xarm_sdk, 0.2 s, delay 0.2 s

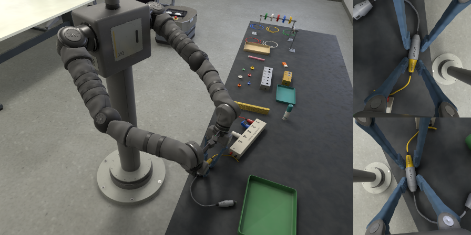R 671 -134 19, -2 48 -88, 100 4 0, 27. L 668 -74 20, 2 -35 -94, -100 -5 0, 22. Camera 954 -698 872, -45 59 -67, 77 64 5
right.set_servo_cartesian([671.2, -134.0, 19.1, -179.7, -28.9, 92.3])
right.set_gripper_position(183)
left.set_servo_cartesian([668.3, -73.6, 19.7, 179.9, -20.7, -87.2])
left.set_gripper_position(153)

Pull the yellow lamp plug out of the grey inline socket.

right.set_servo_cartesian([670.9, -133.6, 19.2, -179.7, -28.9, 92.4])
right.set_gripper_position(7)
left.set_servo_cartesian([667.6, -55.9, 20.2, 180.1, -20.7, -87.2])
left.set_gripper_position(1)
